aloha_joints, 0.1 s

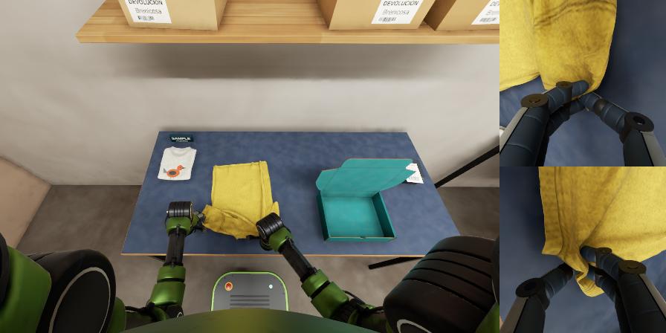R joints -34 -15 96 6 -90 29, 349 -65 35, 48 4 -88, 87 7 48, 0, tips 0 -7 147, 12 6 148, -12 4 148. L joints 5 -14 94 -6 -90 -30, 398 229 34, 43 -20 -88, -80 37 -48, 0, tips 0 5 143, 12 -2 146, -12 -3 146. Torso joints 789. Base. Head 0 58. Camera 100 0 980, 53 0 -85, 0 -100 0
[0.096, -0.243, 1.649, -0.101, -1.578, -0.527, 0.00, 0.000, 0.005, 0.143, 0.012, -0.002, 0.146, -0.012, -0.003, 0.146, -0.598, -0.264, 1.669, 0.096, -1.577, 0.511, 0.00, 0.000, -0.007, 0.147, 0.012, 0.006, 0.148, -0.012, 0.004, 0.148, 0.789, 0.000, 0.000, 0.000, 0.002, 1.012]

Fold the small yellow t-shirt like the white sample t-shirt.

[0.091, -0.250, 1.649, -0.109, -1.577, -0.520, 0.00, 0.000, -0.023, 0.124, 0.012, 0.023, 0.130, -0.012, 0.023, 0.130, -0.600, -0.269, 1.668, 0.110, -1.581, 0.511, 0.00, 0.000, 0.013, 0.136, 0.012, -0.011, 0.140, -0.012, -0.012, 0.140, 0.789, 0.000, 0.000, 0.000, 0.001, 1.012]
